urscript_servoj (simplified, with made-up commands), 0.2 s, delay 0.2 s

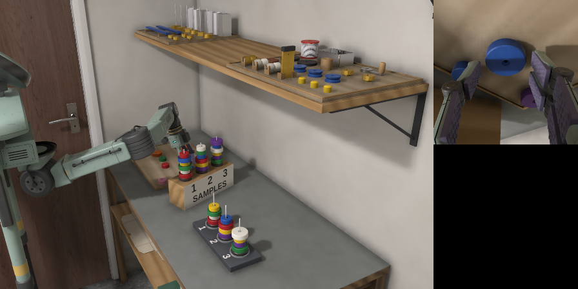R joints 29 108 -93 88 -90 93 -74, 816 95 46, 22 -25 -94, 74 67 0, 58. Torso joints 576. Base. Camera 206 -1404 822, 41 82 -39, 89 -45 -2
servoj([0.5005, 1.8827, -1.6273, 1.5341, -1.5789, 1.6253, -1.2960])
rq_move(131)
set_torso([0.576])
set_base([0.000, 0.000, 0.0000])

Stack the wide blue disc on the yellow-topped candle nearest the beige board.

servoj([0.5005, 1.8678, -1.6417, 1.5423, -1.5922, 1.6111, -1.2854])
rq_move(216)
set_base([0.000, 0.000, -0.0001])
